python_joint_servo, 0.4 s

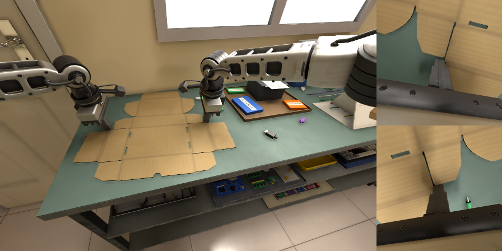R joints 103 7 -114 68 -77 68 -45, 554 -15 794, 17 4 -98, 96 21 18, 0. L joints 102 62 -106 101 -94 77 -39, 477 326 793, 17 4 -98, -96 -21 -17, 0. Torso joints 254. Base. Head 6 41. Camera 124 8 1135, 75 8 -66, 10 -99 0
right.servo_j([1.796, 0.126, -1.987, 1.182, -1.337, 1.185, -0.781])
right.gripper.move(0.000)
left.servo_j([1.773, 1.089, -1.858, 1.764, -1.640, 1.338, -0.675])
left.gripper.move(0.000)
torso.move(0.254)
base.move(0.000, 0.000, 0.000)
head.move(0.100, 0.721)

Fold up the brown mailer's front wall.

right.servo_j([1.842, 0.162, -1.998, 1.393, -1.375, 1.153, -0.620])
right.gripper.move(0.001)
left.servo_j([1.784, 1.222, -1.857, 1.943, -1.679, 1.365, -0.618])
head.move(0.098, 0.720)
